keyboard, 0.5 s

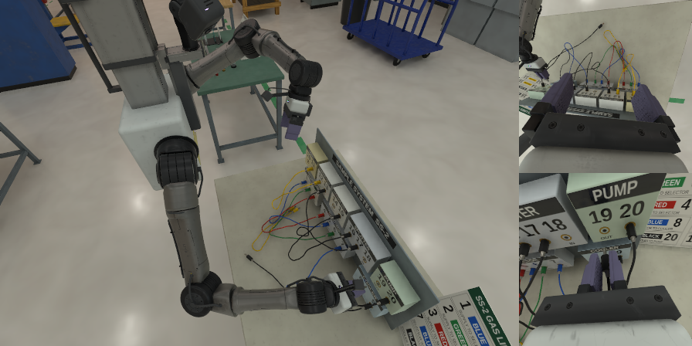R 240 806 237, 85 47 24, 27 0 -96, 15. L 63 509 640, -27 92 -29, -8 28 96, 94. Base. Camera 1033, -5 74 67, 100 6 0

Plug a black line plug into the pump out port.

R> d19 f2 w2 x14
